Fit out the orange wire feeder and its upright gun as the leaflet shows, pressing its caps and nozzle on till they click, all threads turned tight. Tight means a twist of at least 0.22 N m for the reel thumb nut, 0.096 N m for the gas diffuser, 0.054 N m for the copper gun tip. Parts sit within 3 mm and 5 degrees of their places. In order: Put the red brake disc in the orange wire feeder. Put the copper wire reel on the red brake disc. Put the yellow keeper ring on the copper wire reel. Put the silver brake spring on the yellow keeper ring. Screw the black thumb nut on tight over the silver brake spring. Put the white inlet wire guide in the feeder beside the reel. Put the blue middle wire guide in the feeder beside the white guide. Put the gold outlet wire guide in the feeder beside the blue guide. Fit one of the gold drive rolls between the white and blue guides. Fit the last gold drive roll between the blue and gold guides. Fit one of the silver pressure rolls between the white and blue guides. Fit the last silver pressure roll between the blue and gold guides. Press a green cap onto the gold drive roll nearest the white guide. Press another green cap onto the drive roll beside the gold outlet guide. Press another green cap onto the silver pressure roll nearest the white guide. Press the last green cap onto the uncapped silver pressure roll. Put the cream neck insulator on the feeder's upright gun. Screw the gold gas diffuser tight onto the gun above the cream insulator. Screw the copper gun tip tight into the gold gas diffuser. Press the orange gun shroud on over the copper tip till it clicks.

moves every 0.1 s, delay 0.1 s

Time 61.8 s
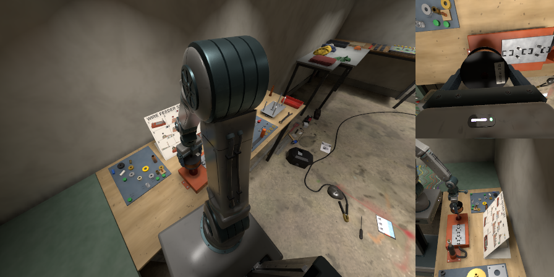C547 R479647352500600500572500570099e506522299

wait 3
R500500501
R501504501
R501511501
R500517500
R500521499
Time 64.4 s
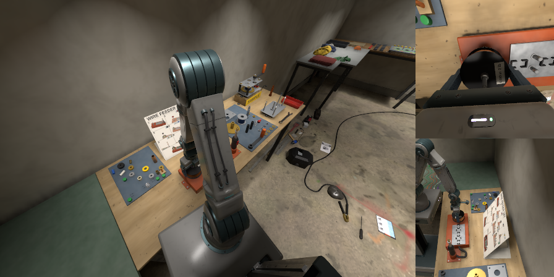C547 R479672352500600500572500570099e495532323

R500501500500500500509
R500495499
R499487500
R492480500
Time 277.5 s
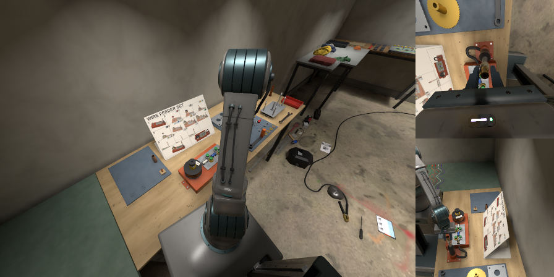C547 R542636399500600500577500436025e520532327

R500500500500442500500
R500500500500442500500
R500500500500442500500
R500500500500442500500e515500496
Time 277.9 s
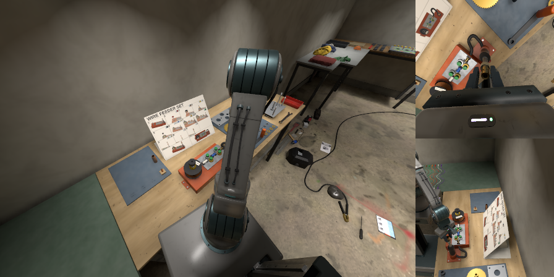C547 R542636399500600500599500512025e524531326

R500500499500442500500
R500500500499442500500
R500500500499442500500
R500500500500442500500
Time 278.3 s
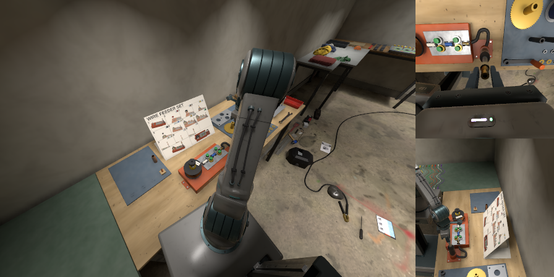C547 R542636399500600500560500580025e529532324

R501500500500442500500
R500500500500442500500
R500500500500442500500
R500500499500442501500
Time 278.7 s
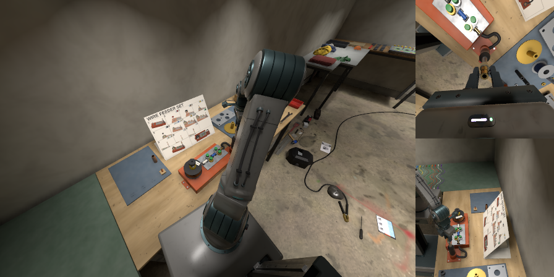C547 R542636399500600500483500599025e534532323

R500500499500442501500
R500500500500443500500
R500500501500460500500
R500500500500482500500
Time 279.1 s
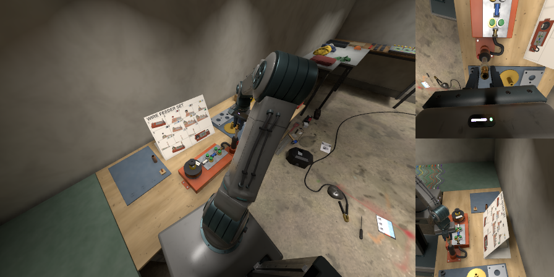C547 R542636399500600500418500557025e538533322

R500500500500496500500
R500500500500500500486
hold
hold
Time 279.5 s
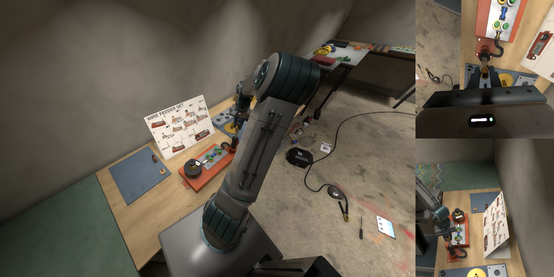C547 R542636399500600500414500551016e540533322

hold
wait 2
R500500500500508500500
R500500500500518500500
R500500500500535500500
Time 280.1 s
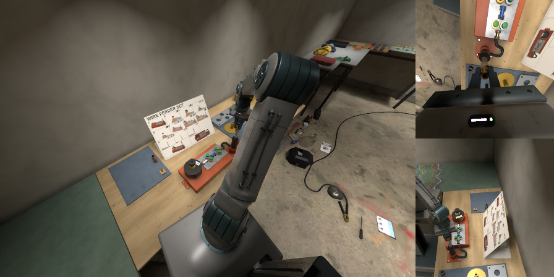C547 R542636399500600500418500557016e539533322

R500500500500549500500
R500500500500556500500
R500500500500558500500
R500500500500559500500
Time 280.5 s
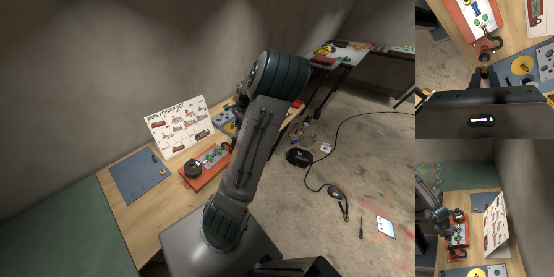C547 R542636399500600500470500596016e535532323

R500500500500559500500
R500500500500559500500
R500500500500559500500
R500500500500559500500
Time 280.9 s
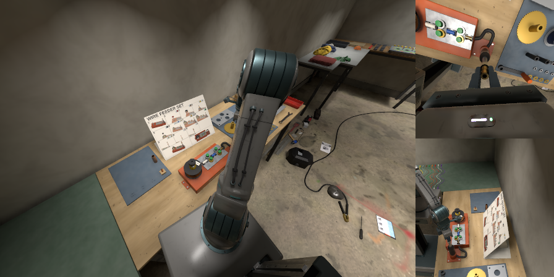C547 R542636399500600500550500587016e530532324

R500500500500558500500
R500500500500558500500e492500502
R500500500500559500500
R500500500500559500500
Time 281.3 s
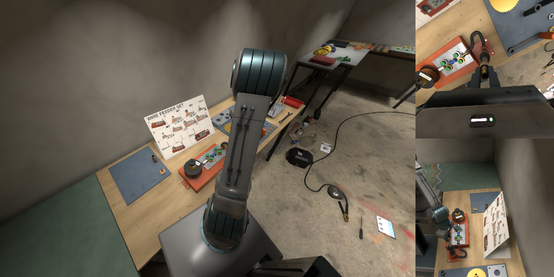C547 R542636399500600500597500523016e526531325

R500500500500559500500
R499500500500559500500
R499500500500559500500
R499500500500559500500
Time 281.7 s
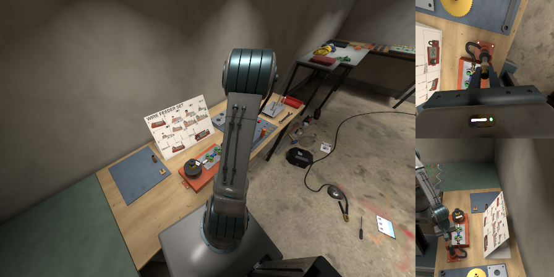C547 R542636399500600500583500445016e522532326

R499500500500558500500
R499500500500559500500
R499500500500559500500
R499500500500559500500
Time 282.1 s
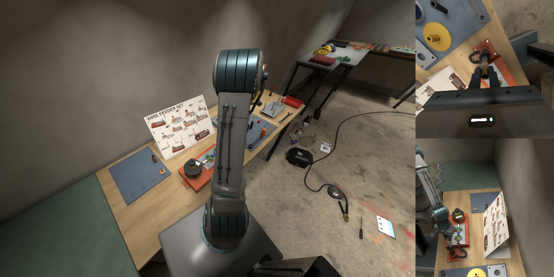C547 R542636399500600500516500401016e517532327

R499500500500558500500
R499499500500559500500e491501503
R499499500500559500500
R499499500500559500500
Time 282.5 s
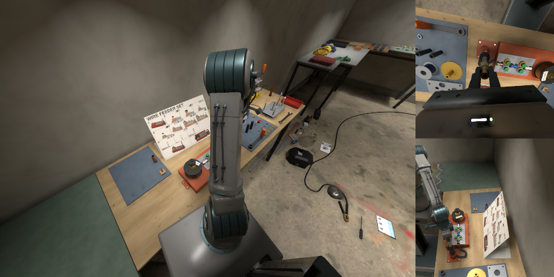C547 R542636399500600500439500421016e512533329

R499499500500558500500
R499499500500558500500
R499499500500555500500
R499499500500536500500
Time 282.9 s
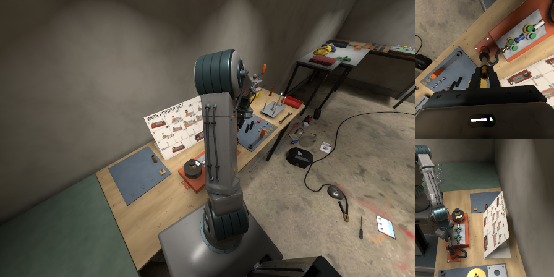C547 R542636399500600500401500489016e507534331

R499499500500515500500
hold
hold
R499499500500500500510
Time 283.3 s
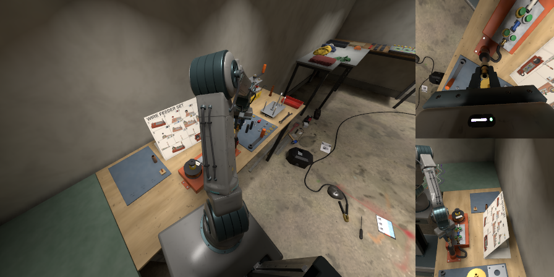C547 R542636399500600500401500512016e504535332

hold
hold
R501500500500499500500
R501500500500498500500
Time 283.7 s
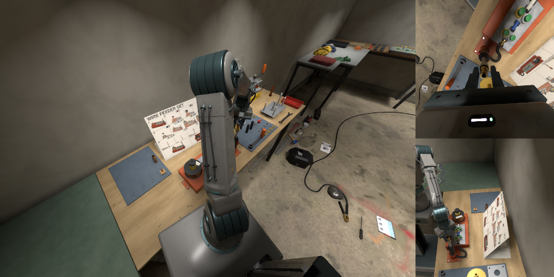C547 R542636399500600500401500512026e504535332

R500500500500492500500
R500500500500482500500
R501500500500466500500
R501500500500451500500
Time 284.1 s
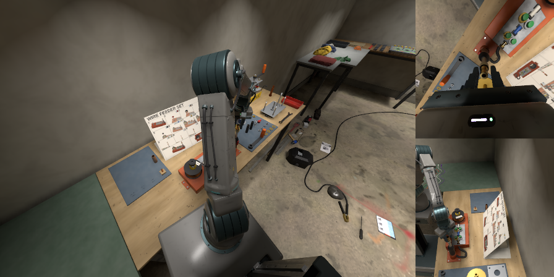C547 R542636399500600500400500495026e505535331

R500500500500443500500
R500500500500441500500
R500500500500441500500
R500500500500441500500
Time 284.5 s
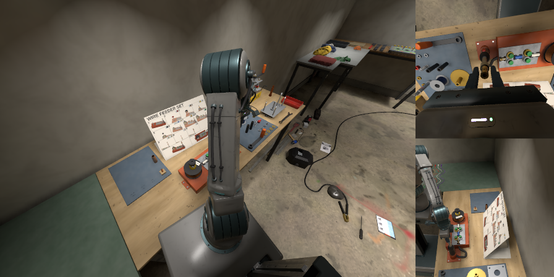C547 R542636399500600500432500426026e510533330

R500499499500441501500
R500500499500441501500
R500500500500441500500
R500500500500441500500
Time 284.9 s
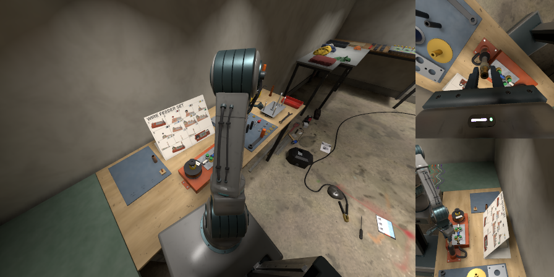C547 R542636399500600500508500400026e515532328

R500500500500441500500
R501500500500441500500
R500500500500441500500
R500500500500442500500
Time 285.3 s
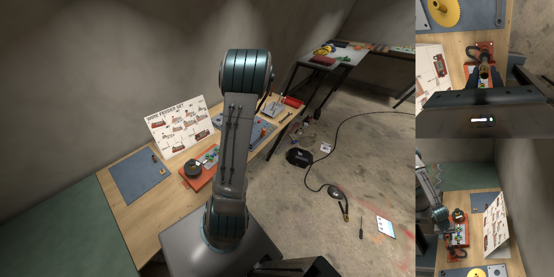C547 R542636399500600500578500438026e520532327

R500500500500442500500
R500500500500441500500e514500496
R500500500500441500500
R500500500500441500500
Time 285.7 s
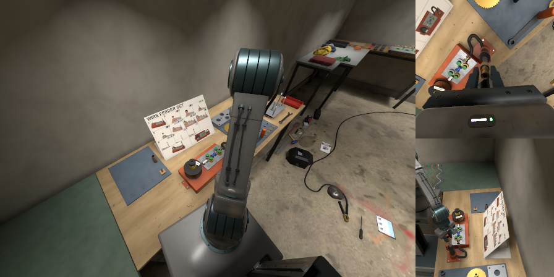C547 R542636399500600500599500515026e525531325

R500500500500441500500
R500500500500441500500
R500500500500441500500
R500500500500441500500
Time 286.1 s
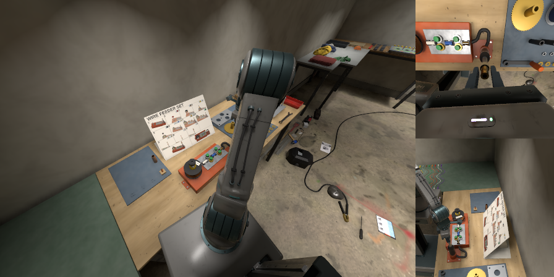C547 R542636399500600500557500582026e529532324

R500500500500441500500
R500500500500441500500
R500500499500441500500
R500500500500441500500
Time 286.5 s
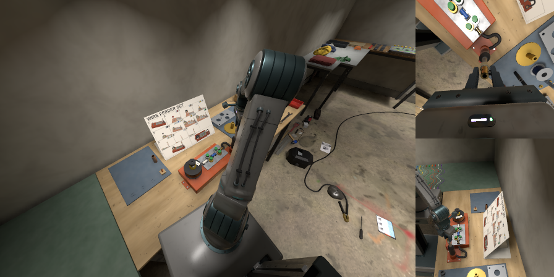C547 R542636399500600500478500598026e534532324

R500500500500441500500
R500500500500445500500
R500500500500464500500
hold
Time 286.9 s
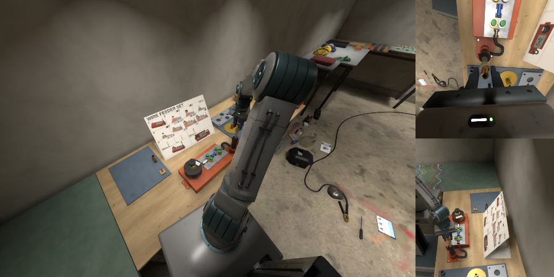C547 R542636399500600500416500554026e538533323

hold
R500500500500500500485
hold
hold
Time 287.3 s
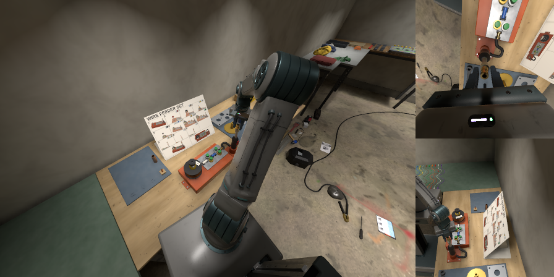C547 R542636399500600500413500549015e539533322

hold
hold
hold
R500500500500508500500
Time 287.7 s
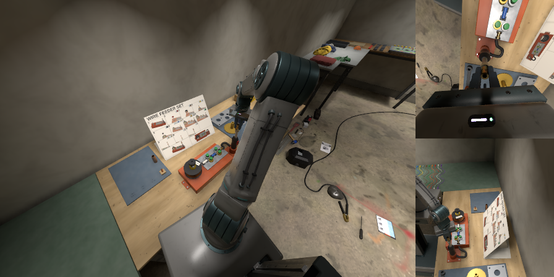C547 R542636399500600500413500549015e539533322

R500500500500518500500
R500500500500535500500
R500500500500549500500e492499501
R500500500500557500500
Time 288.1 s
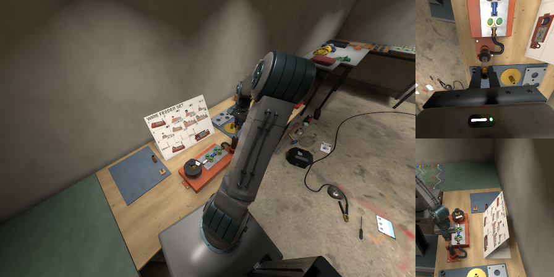C547 R542636399500600500434500575015e538533323

R500500500500559500500
R500500500500559500500
R500500500500559500500
R500500500500559500500
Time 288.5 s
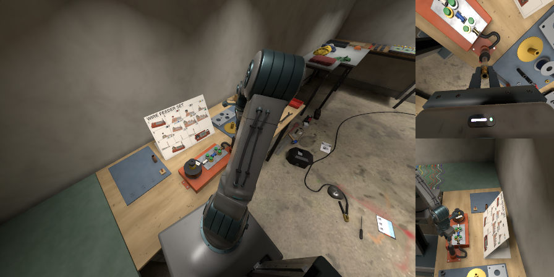C547 R542636399500600500510500600015e533532323

R500500500500559500500
R500500500500559500500
R500500500500559500500
R500500500500559500500
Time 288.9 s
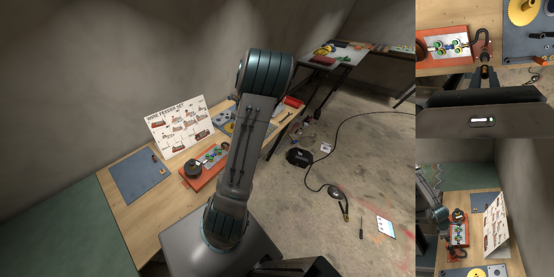C547 R542636399500600500579500561015e528532324

R500500500500559500500
R500500500500559500500
R500500500500559500500
R500500500500559500500
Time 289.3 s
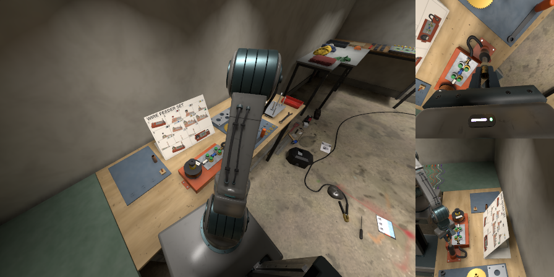C547 R542636399500600500599500483015e524532326

R500500500500559500500
R500500500500559500500
R500500500500559500500
R500500500500559500500e492500503
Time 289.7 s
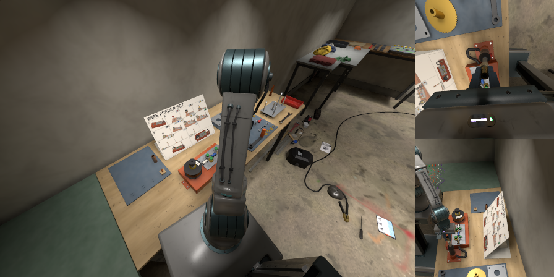C547 R542636399500600500555500416015e519532327

R500500500500559500500
R500500500500559500500
R500500500500559500500
R500500500500559500500
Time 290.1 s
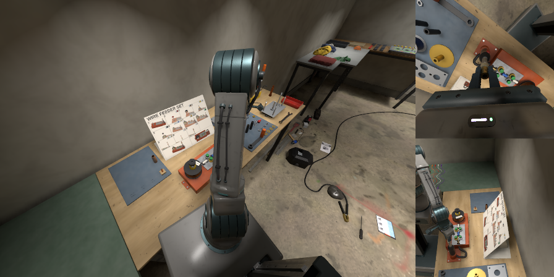C547 R542636399500600500476500403015e515532328

R500500500500559500500
R500500500500559500500
R500500500500559500500
R500500500500559500500
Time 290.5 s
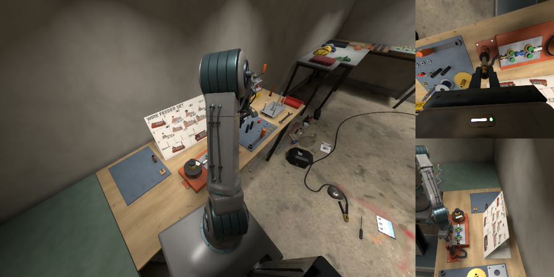C547 R542636399500600500413500451015e510534330

R500500500500555500500
R500499500500536500500
R500499500500515500500
hold
